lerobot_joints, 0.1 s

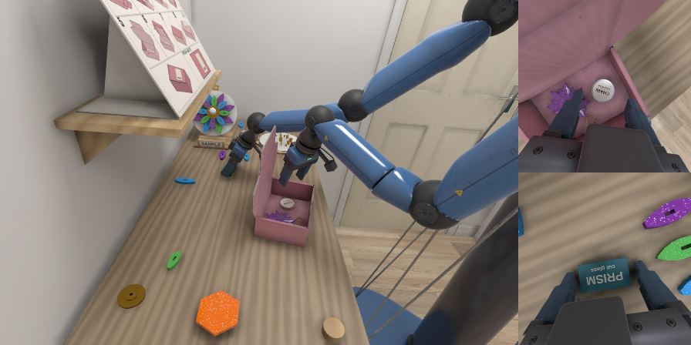R joints 5 37 40 1 -51 -1, 720 -274 19, 43 -3 -90, -8 -100 0, 86. L joints -40 16 92 1 -92 -3, 475 -114 117, 21 -19 -96, -68 -74 0, 62. Torso joints 717. Base. Camera 466 616 576, 13 -84 -53, -98 -20 7
{"right_j1.pos": 5.4, "right_j2.pos": 36.5, "right_j3.pos": 39.9, "right_j4.pos": 0.8, "right_j5.pos": -50.7, "right_j6.pos": -1.3, "right_grip.pos": 91, "left_j1.pos": -39.5, "left_j2.pos": 16.5, "left_j3.pos": 92.5, "left_j4.pos": 0.8, "left_j5.pos": -92.5, "left_j6.pos": -2.9, "left_grip.pos": 66, "t1.pos": 716.6, "forward.pos": 0.0, "left.pos": 0.0, "turn_left.pos": 0.0}

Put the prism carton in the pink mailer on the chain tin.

{"right_j1.pos": 5.4, "right_j2.pos": 36.4, "right_j3.pos": 40.1, "right_j4.pos": 0.6, "right_j5.pos": -50.5, "right_j6.pos": -1.2, "right_grip.pos": 89, "left_j1.pos": -39.5, "left_j2.pos": 16.5, "left_j3.pos": 92.5, "left_j4.pos": 0.8, "left_j5.pos": -92.5, "left_j6.pos": -2.9, "left_grip.pos": 66, "t1.pos": 716.6, "forward.pos": 0.1, "left.pos": 0.0, "turn_left.pos": 0.0}
